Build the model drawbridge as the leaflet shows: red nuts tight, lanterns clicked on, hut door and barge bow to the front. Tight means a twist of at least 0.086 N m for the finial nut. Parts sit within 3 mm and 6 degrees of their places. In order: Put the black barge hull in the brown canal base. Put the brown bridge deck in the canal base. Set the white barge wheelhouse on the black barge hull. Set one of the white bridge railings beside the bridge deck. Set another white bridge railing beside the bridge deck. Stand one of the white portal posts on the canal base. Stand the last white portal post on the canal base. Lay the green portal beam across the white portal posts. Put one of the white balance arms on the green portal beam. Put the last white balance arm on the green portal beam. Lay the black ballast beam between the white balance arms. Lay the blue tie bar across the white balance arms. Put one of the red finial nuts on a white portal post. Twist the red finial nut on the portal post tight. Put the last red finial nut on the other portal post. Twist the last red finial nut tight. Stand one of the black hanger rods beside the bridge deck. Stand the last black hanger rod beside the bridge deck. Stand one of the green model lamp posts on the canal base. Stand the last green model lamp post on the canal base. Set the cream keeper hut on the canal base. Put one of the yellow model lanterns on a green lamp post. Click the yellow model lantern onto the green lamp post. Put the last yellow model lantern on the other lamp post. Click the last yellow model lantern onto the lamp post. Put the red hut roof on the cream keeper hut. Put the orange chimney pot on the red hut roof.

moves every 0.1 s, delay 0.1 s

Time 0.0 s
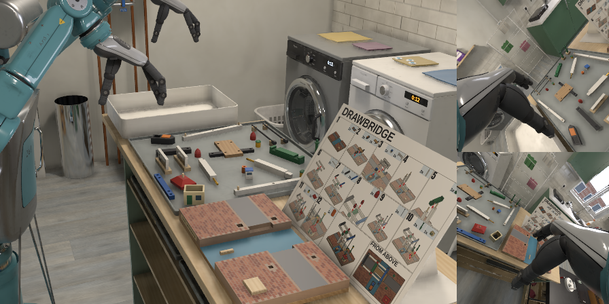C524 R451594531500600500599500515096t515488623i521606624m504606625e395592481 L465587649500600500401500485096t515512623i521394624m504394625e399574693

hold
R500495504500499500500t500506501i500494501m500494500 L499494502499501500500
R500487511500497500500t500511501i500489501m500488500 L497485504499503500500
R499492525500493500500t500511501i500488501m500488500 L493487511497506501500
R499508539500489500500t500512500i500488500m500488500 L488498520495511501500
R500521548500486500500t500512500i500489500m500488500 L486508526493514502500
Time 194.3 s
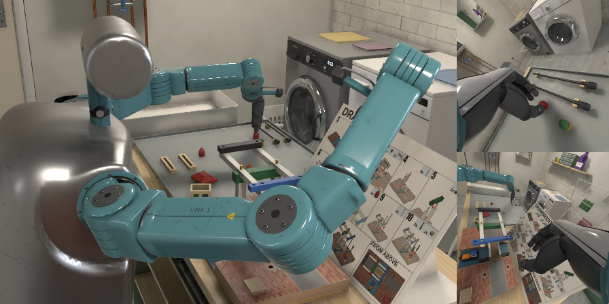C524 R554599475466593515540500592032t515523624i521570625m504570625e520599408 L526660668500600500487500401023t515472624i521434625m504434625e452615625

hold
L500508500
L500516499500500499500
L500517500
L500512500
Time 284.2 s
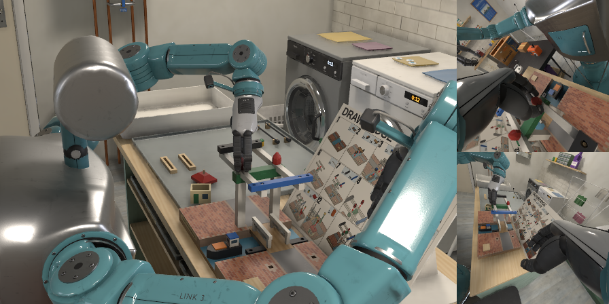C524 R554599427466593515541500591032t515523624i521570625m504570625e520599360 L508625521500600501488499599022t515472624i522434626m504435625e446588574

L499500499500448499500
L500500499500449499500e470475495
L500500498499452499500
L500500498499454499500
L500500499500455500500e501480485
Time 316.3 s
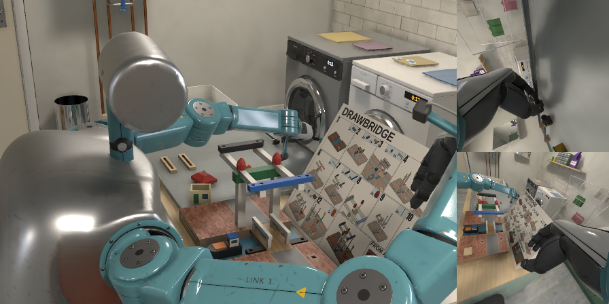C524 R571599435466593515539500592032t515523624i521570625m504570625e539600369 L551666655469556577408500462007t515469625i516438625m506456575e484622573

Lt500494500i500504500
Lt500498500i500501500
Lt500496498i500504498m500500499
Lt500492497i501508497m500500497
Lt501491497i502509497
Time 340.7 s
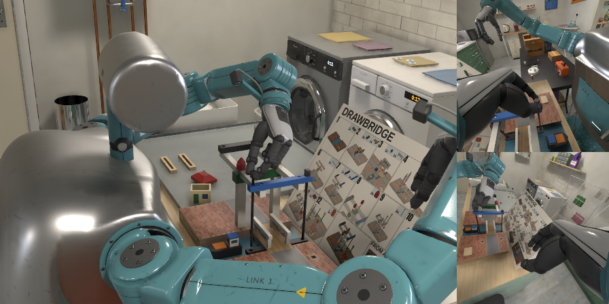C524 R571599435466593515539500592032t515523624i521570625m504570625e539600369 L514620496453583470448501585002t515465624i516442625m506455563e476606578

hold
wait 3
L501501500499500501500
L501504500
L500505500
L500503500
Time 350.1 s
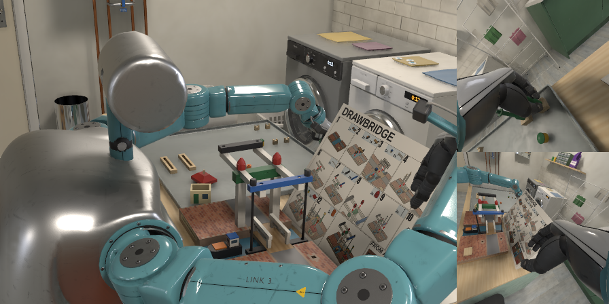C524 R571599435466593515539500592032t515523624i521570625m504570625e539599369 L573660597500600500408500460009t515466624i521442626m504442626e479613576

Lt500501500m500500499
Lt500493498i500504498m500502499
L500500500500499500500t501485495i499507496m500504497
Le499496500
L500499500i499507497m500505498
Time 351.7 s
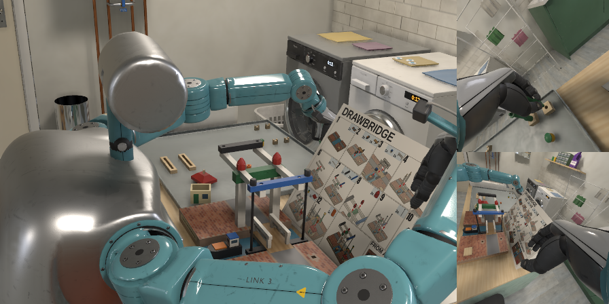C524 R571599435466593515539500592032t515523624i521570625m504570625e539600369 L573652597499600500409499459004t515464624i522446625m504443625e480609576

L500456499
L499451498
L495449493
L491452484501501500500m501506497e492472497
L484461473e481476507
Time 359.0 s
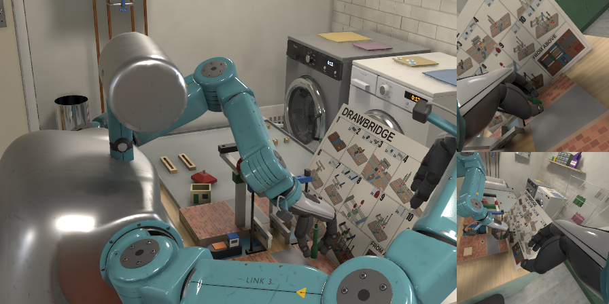C524 R571599435466593515539500592032t515523624i521570625m504570625e539600369 L545659489503600503407504464019t516470624i521436625m504436626e496590545

L500479500
L500473500e492484501
L500472500
L500471500
L500470500
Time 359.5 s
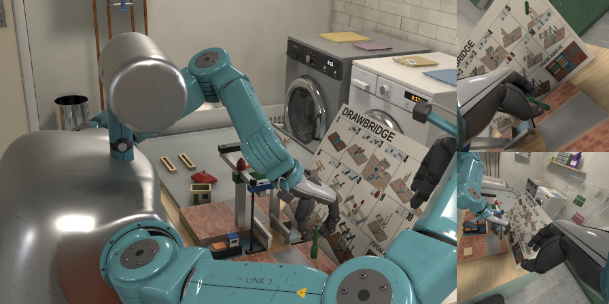C524 R571599435466593515539500592032t515523624i521570625m504570625e539600369 L545648489504600503407505464024t515472624i521434625m504433625e494584545

L500464500
L501457500e489481498
L501451501e487479497
L499449504t500501500e486481499
L498454515499498500500e484485507
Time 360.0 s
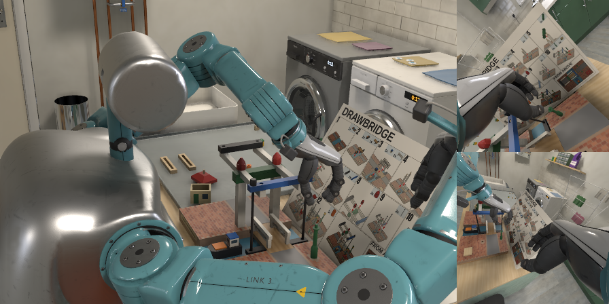C524 R571599435466593515539500592032t515523624i521570625m504570625e539600369 L545626489504600503407505464024t515473624i521434625m504433625e488576545

L497462528499496500500
L496479542500495500500
L495495550500495501500
L495506553500494501500
L494510552500494500500e479511533
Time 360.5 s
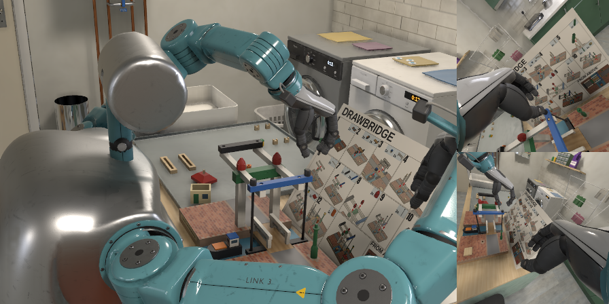C524 R571599435466593515539500592032t515523624i521570625m504570625e539600369 L544611507503600502410504458025t515473624i521434625m504433625e479573556

L495510552500494500500e477510530
L496510552500494501500e478512528
L498511553500493501500e480514525
L500511553500493501500
L504511552500494501500
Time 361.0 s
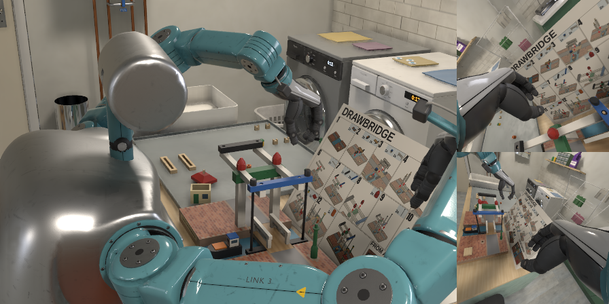C524 R571599435466593515539500592032t515523624i521570625m504570625e539600369 L542616535502600502415503447025t515473624i521434625m504433625e468579572

L507510552500494500500
L509511552500494500500
L512511551499494500500e494512509
L515511550500494501500e500508504
L518511549500494500500e505507501
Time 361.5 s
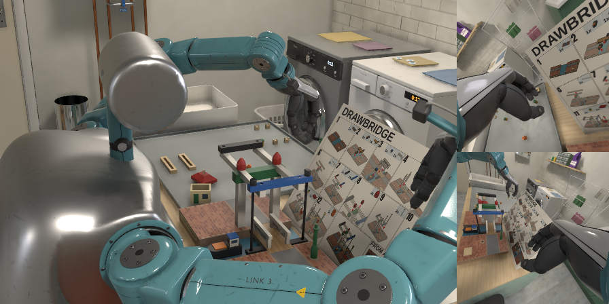C524 R571599435466593515539500592032t515523624i521570625m504570625e539600369 L546622564501600501422501438025t515473624i521434625m504433625e462588581

L520510548500494500500e510509499
L522510548500494500500e516509496
L523510547500494500500
L523510546500494500500
L522511544501494500500
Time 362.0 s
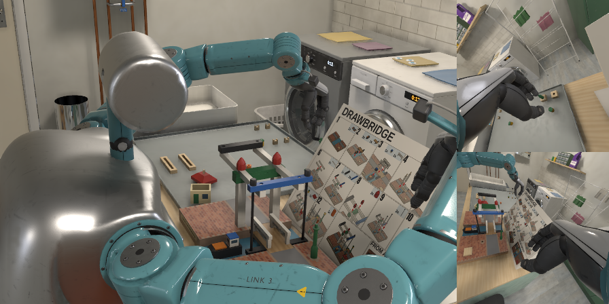C524 R571599435466593515539500592032t515523624i521570625m504570625e539599369 L558627590499600500429499429025t515473624i521434625m504433625e468592579

L522510541501494499500
L517514532500496499500
L511522520501497500500
L507524510
L504520503
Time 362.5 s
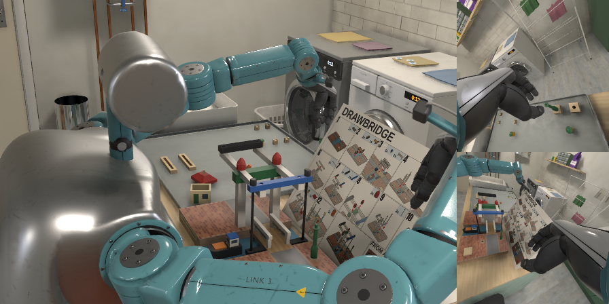C524 R571599435466593515539500592032t515523624i521570625m504570625e539599369 L567636610498600499436498423025t515473624i521434625m504433625e483599570

L501512500500500499500
hold
hold
hold
hold
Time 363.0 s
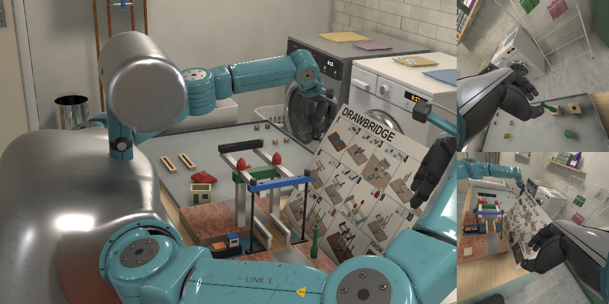C524 R571599435466593515539500592032t515523624i521570625m504570625e539599369 L568641610499600500436499423025t515473624i521434625m504433625e483602571

L500508499500500499500
L501517498
L500524499500500499500
L500527500e495508506
L500527500
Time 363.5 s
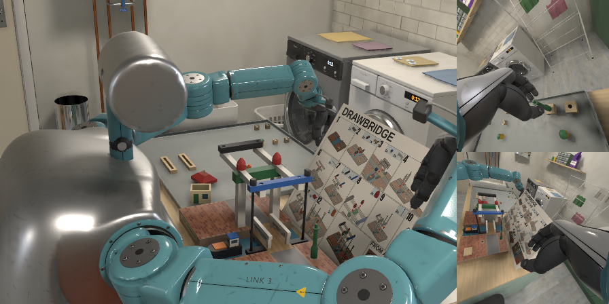C524 R571599435466593515539500592032t515523624i521570625m504570625e539599369 L568649610500600500436500423025t515473624i521434625m504433625e481605574

L500525500
L500520500
L500514500
hold
L500502500
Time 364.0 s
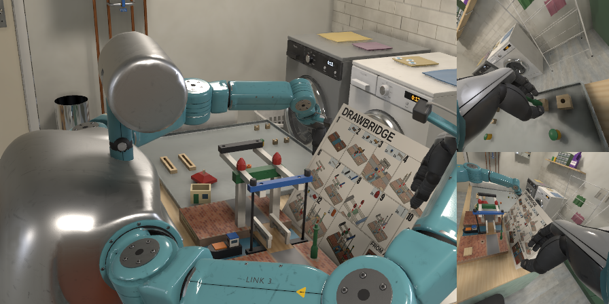C524 R571599435466593515539500592032t515523624i521570625m504570625e539600369 L568660610500600500436500423025t515473624i521434625m504433625e481610575

L500500500
Lt500496500i500504500m500505500
hold
Lt500496500i500504500m500505500
Lt500497500i500504500m500505500
Lt500497500i500504500m500505500
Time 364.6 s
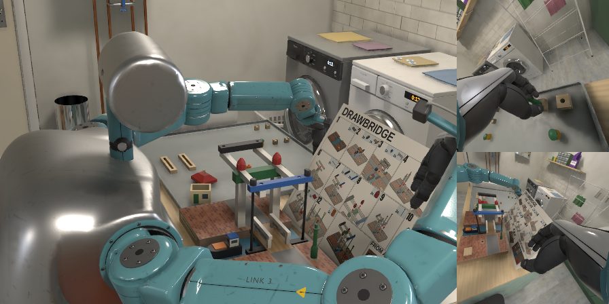C524 R571599435466593515539500592032t515523624i521570625m504570625e539600369 L568660610500600500436500423016t516469624i521438625m504439625e481610575

Lt500497500i500504500m500505500
Lt499497500i500504500m500505500
Lt499496500i500504500m500503500
Lt500501500i500504500m500500499
Li500505500
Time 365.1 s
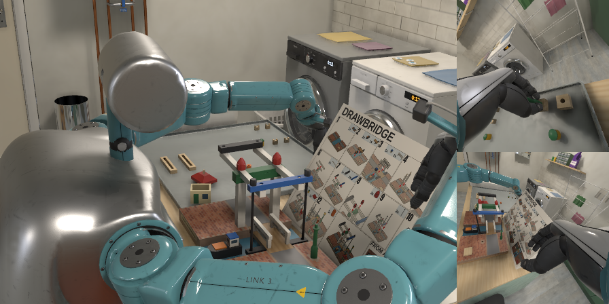C524 R571599435466593515539500592032t515523624i521570625m504570625e539600369 L568660610500600500436500423008t515466625i521444625m504443626e481610575

Li500505500m500500499
Lt500495499i500501499m500501500
Lt501489497i499503498m500503499
hold
L500496500t501490497i499505498m500504498
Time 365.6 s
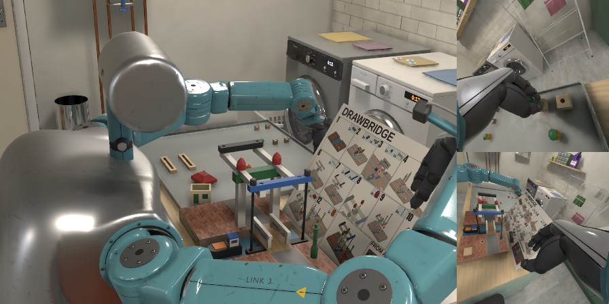C524 R571599435466593515539500592032t515523624i521570625m504570625e539600369 L568660610500600500436500423006t516465624i521446625m504443625e481610575

L500489500t500490497i500507497m501505498
L500484500t500489497i500508497
L500482500
L500486500
Li499506498
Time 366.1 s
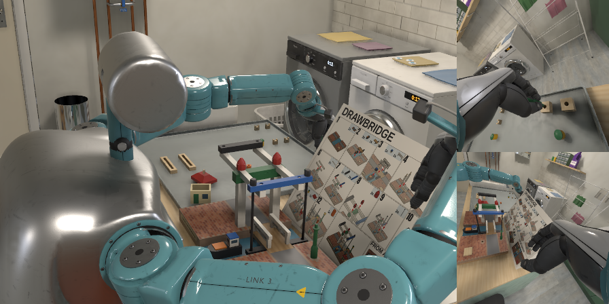C524 R571599435466593515539500592032t515523624i521570625m504570625e539600369 L568653610500600500436500423004t516464624i521447625m505443625e481607575

hold
hold
Lm500506497
hold
hold
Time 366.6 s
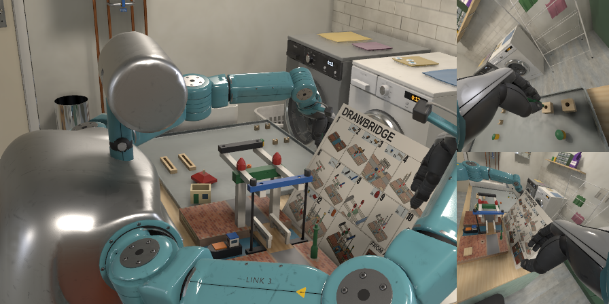C524 R571599435466593515539500592032t515523624i521570625m504570625e539600369 L568653610500600500436500423004t515464624i521447625m504443625e481607574

L499485499
L498469496
L496459485
L492458474e488473502
L488466463t501489496m500506497
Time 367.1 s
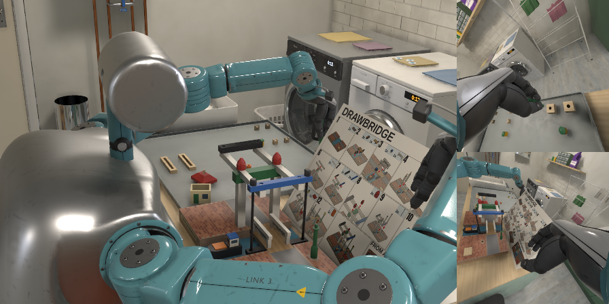C524 R571599435466593515539500592032t515523624i521570625m504570625e539600369 L567639605501600500436500423004t515464624i521447625m504443625e480602574

L485477454500500501500t501487496i499507497m500507497
L484485450t501485495i499508497
L483488448i499509496m501508496
L483489447t501484494m501509496
L483489448i499509496e498485495
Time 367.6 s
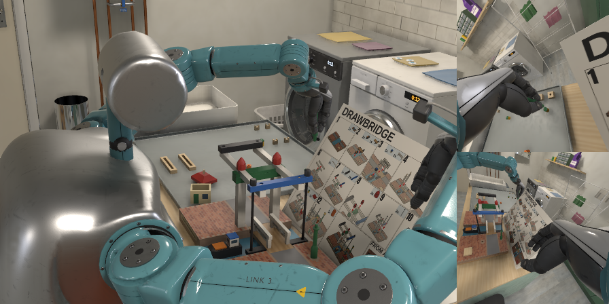C524 R571599435466593515539500592032t515523624i521570625m504570625e539599369 L558628580500600501436501423003t516463624i521448625m504443625e471592577

L484489448e500484492
L484489447500499502500e503484489
L484489447
L483488447
L483488447
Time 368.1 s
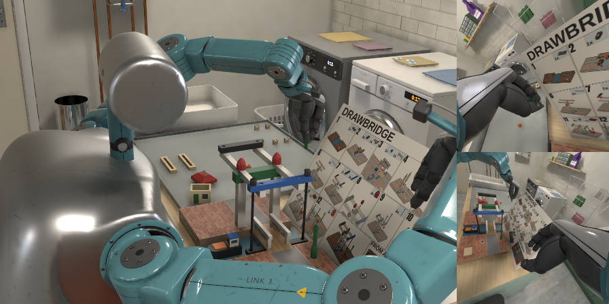C524 R571599435466593515539500592032t515523624i521570625m504570625e539600369 L548622552499600501437501422003t516463624i521448624m504443625e471583573

L484489448
L484489448e511483477
L484489447e507476472
L484488447e505473468
L483488448500500501500t499490497i500505498m501508496e507477466
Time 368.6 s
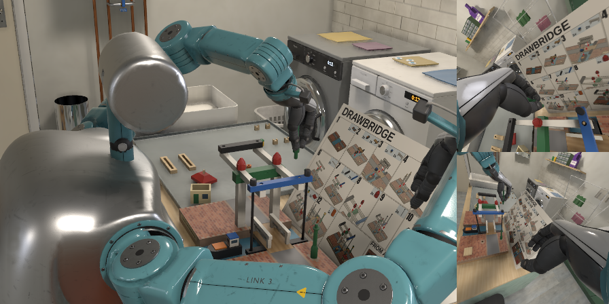C524 R571599435466593515539500592032t515523624i521570625m504570625e539600369 L538616524499600501437500422003t516463624i521448624m504443625e475574561

L483489449t500488496i500506498m501509496e508482466
L484489449t499490497i500505498m501508496
L484490448499500501500
L484493449
L485504455500499501500
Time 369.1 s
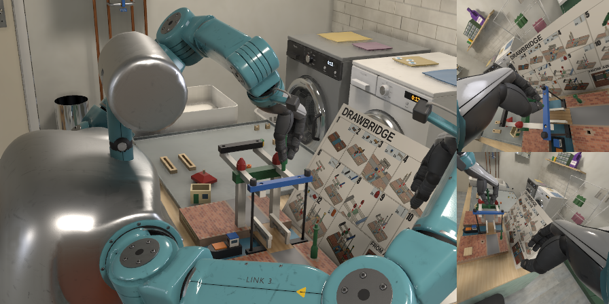C524 R571599435466593515539500592032t515523624i521570625m504570625e539600369 L528610496498600501437500422004t515464624i521448624m504444625e479564542

L488517463
L493528475
L496534487e509507490
L498537495
L499538498t500488496e515516501
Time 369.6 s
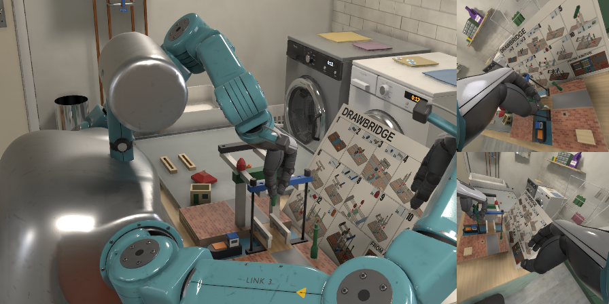C524 R571599435466593515539500592032t515523624i521570625m504570625e539600369 L523622481497600502438500422004t515464624i521448624m504444625e484565529

L500538500
L500539500t499489496
L500539500e516521500
L500536500e519528502
L500529500e517528504
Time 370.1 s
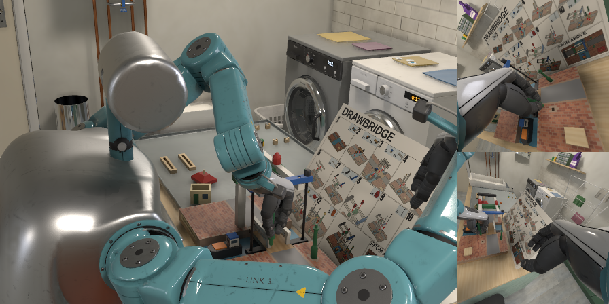C524 R571599435466593515539500592032t515523624i521570625m504570625e539600369 L523644481497600501438499422004t515464624i521448624m504443625e492574528

L500521500
L500514500e506511501
L500509500e505510502
L500505500e504509502
Le501502500
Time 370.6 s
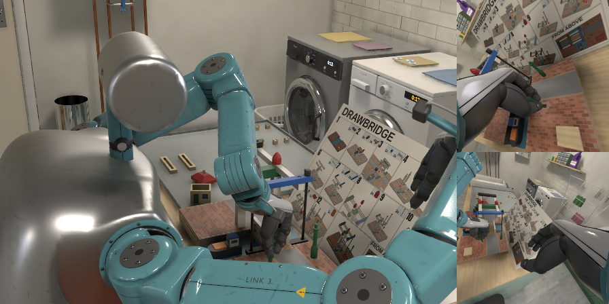C524 R571599435466593515539500592032t515523624i521570625m504570625e539599369 L523653481497600501438499422004t515464624i521448624m504444625e498584529

hold
Li499504499m500509496
hold
hold
hold
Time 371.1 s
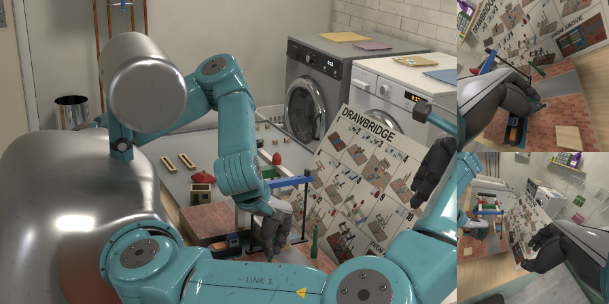C524 R571599435466593515539500592032t515523624i521570625m504570625e539600369 L523653481497600501438499422003t515464624i521448625m503444625e498585529

hold
L501500501499500499500
L502501501
L501502501
L500503500
L500504500e503507502
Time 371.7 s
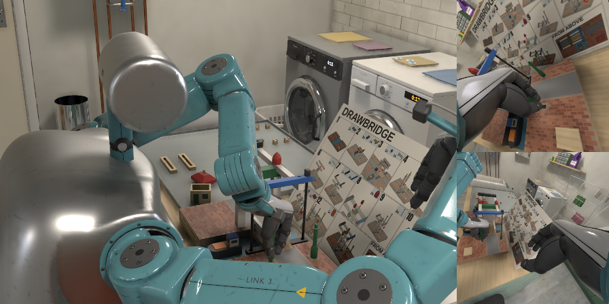C524 R571599435466593515539500592032t515523624i521570625m504570625e539600369 L524653481498600500438499422003t515464624i521448625m503444625e498585530

L500505500e504509501
L500506500500500499500e505512502
L500508500t499488497i500505498e505512502
L500510500t499486496i500506498m502509496
L500511501t499484495i500506497
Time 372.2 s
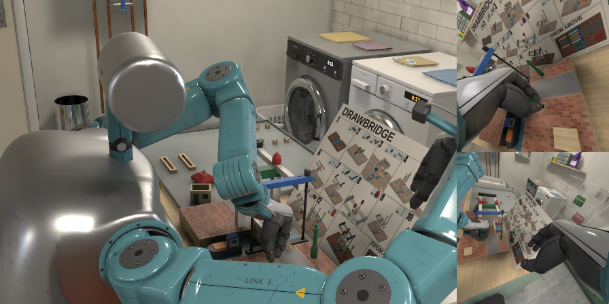C524 R571599435466593515539500592032t515523624i521570625m504570625e539600369 L524655481499600500438500422003t516465624i521449625m503445624e500589530

L499511501t498483494m501509496
L499509500i499503499
L499509501i499502499m500508496
L498509501t500483494i499506497m501505499
hold
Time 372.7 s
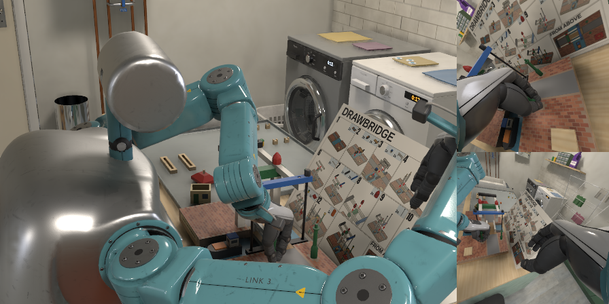C524 R571599435466593515539500592032t515523624i521570625m504570625e539600369 L524657481500600500438500422000t517463624i521451624m503445624e501590530

hold
hold
hold
L499500501
L499495501
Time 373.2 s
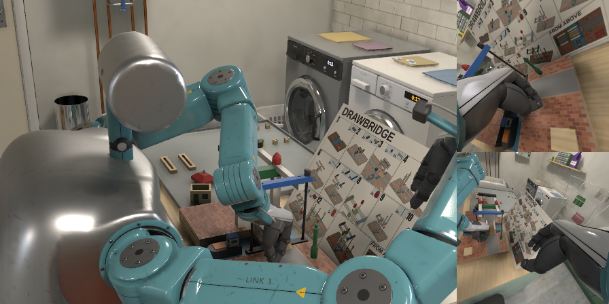C524 R571599435466593515539500592032t515523624i521570625m504570625e539600369 L524658481500600500438500422000t518461624i520451623m504444625e501591530

L499492500
L500490499t498490497i500504499
Lt498495498i500501500m500505498
L500498500
hold
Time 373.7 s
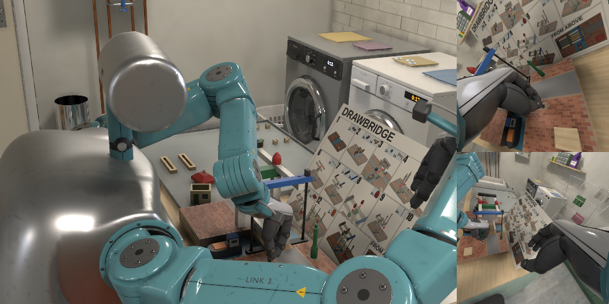C524 R571599435466593515539500592032t515523624i521570625m504570625e539599369 L524654481499600500438500422000t518462624i521450624m504443626e500589530

Lt498493498
hold
hold
L501502499502500501500
L502504498505500501500
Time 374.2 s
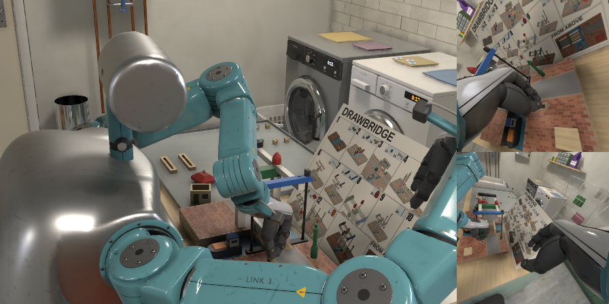C524 R571599435466593515539500592032t515523624i521570625m504570625e539599369 L524654481499600500438500422000t517462624i521450624m504444626e500589531

L503505498506500501500
L503505499506500501500
L502505500
L500505499
L500505500
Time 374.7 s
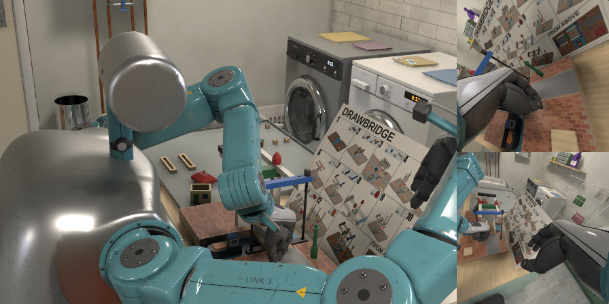C524 R571599435466593515539500592032t515523624i521570625m504570625e539599369 L525656481497600509438505422000t517462624i521450624m504444626e501590525

L500505500
L500505500
L500505500e503509502
L500505500e504512502
L500504500t499495499m500504499e503510503
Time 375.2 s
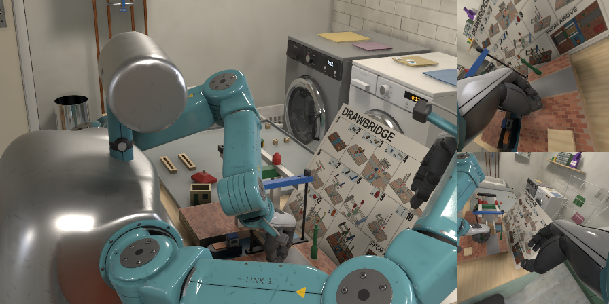C524 R571599435466593515539500592032t515523624i521570625m504570625e539600369 L525659480497600509438505422000t517462624i521450624m504444626e502593525

L500502500t500498500i500501500m500501500e502507501
Lt500501500i500499500m500499500e501503500
Lt500502500i500499500
Lt500503500i500498500m500498499
Lt500503500i500497500m500498499
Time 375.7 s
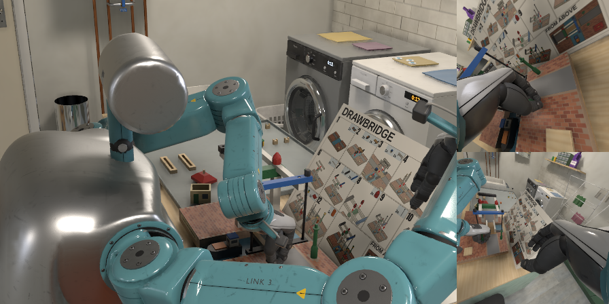C524 R571599435466593515539500592032t515523624i521570625m504570625e539600369 L525660480497600509438505422002t517463624i521449624m503442626e503596526

Lt500504500i500496500m500497500
Lt500505500m500498500
Lt500505500
Lt500505501
Lt500504501
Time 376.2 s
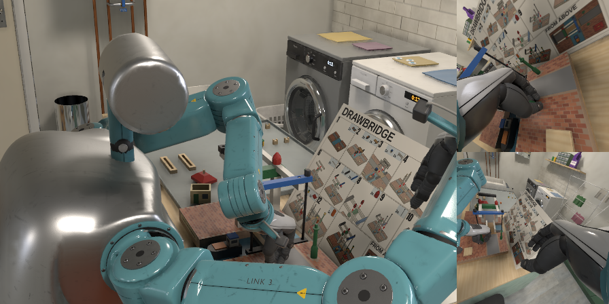C524 R571599435466593515539500592032t515523624i521570625m504570625e539600369 L525660481497600509438505422009t517466623i521445624m503439626e503596526

Lt500504501
Lt500507501i500494500m500497500
L500498500t499509501i500492501
L500495500t498509501
L500493500t498503501i500496501m501499500
L499494501499500500500t499497500
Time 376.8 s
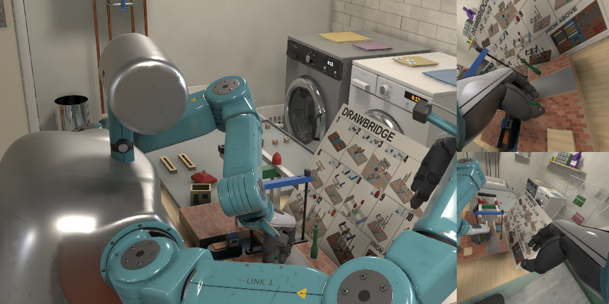C524 R571599435466593515539500592032t515523624i521570625m504570625e539600369 L525659480497600509438505422024t516475625i521438625m503436626e503595526

L497498502495500499500
L495501503492500498500t500496499i500499500
L496501503494500498500
hold
hold
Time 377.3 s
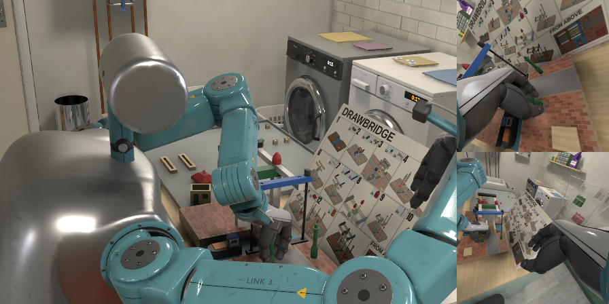C524 R571599435466593515539500592032t515523624i521570625m504570625e539600369 L523658481500600500438500422020t516471624i521436625m504436626e502595531

Lt500499500i500502500m500504499
Lt500497500i500505500m500506499
Lm500505500
Lt499497500i500505500m500504500
Lt499497500i500505500m500504500
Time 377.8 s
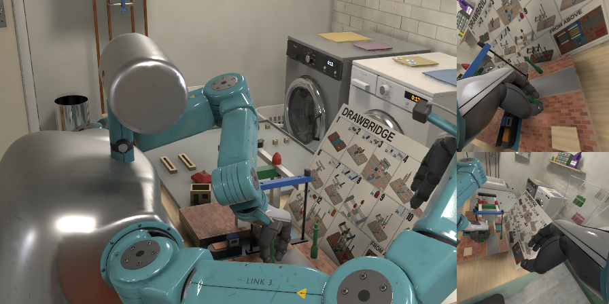C524 R571599435466593515539500592032t515523624i521570625m504570625e539600369 L523658481500600500438500422013t516468624i521440625m504441625e502595531

Lt500497500i500505500m500505500
Lt500501500i500505500m499500500
Lt500499500i500503500m500501500
Lt500493498i500504498m500502499
Lt501486496i500507497m500505498
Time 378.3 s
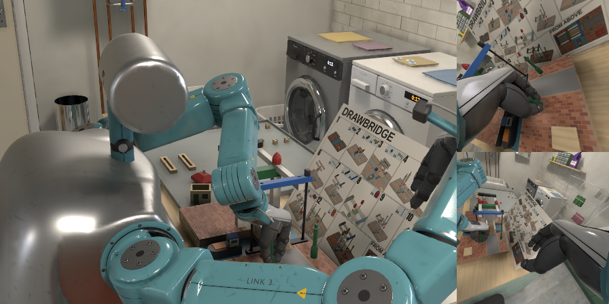C524 R571599435466593515539500592032t515523624i521570625m504570625e539600369 L523658481500600500438500422009t515468624i521445626m504444626e502595531

Lt501488496i500506497m500504498
Lt501488496i499507497
Lm501505498
Lt501490497i499506498m501506497
hold
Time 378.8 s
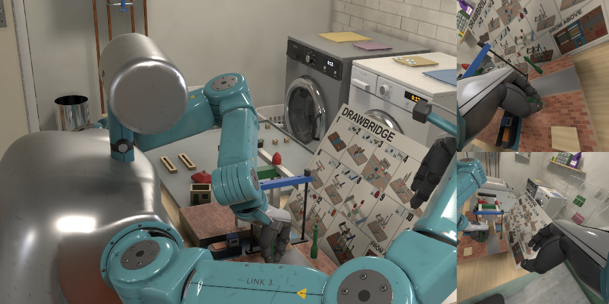C524 R571599435466593515539500592032t515523624i521570625m504570625e539600369 L523658481500600500438500422005t515465624i521447625m504443626e502595531

hold
Lt500495499i500503499m500503499
Lt499500500i500500499m500500501
Lt500501500i500499500m500499500
Lt500501500i500498500m500498500
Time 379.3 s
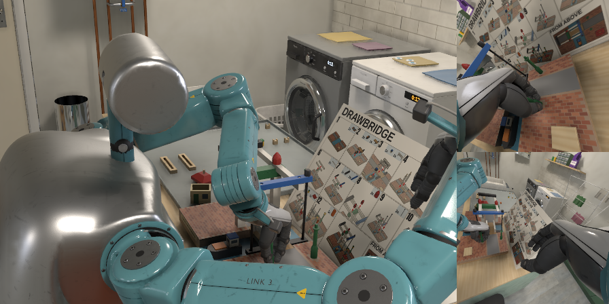C524 R571599435466593515539500592032t515523624i521570625m504570625e539600369 L523658481500600500438500422007t515466624i521446625m504443626e502595531

Lt500502499i500497500m500497499
Lt500502500i500497500m500497500
Lt500503500i500496500m500497500
Li500495500m500496500
Lt500501500i500495500
